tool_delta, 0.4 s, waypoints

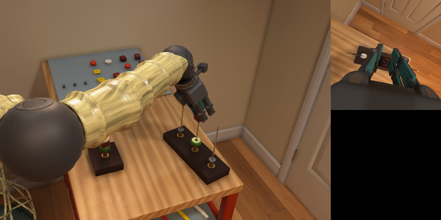R 146 617 854, 42 86 29, 55 0 -83, 26. Base. Camera 803, 3 59 81, 100 -5 0

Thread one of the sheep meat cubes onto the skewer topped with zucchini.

R464501560500500500497 B500500500
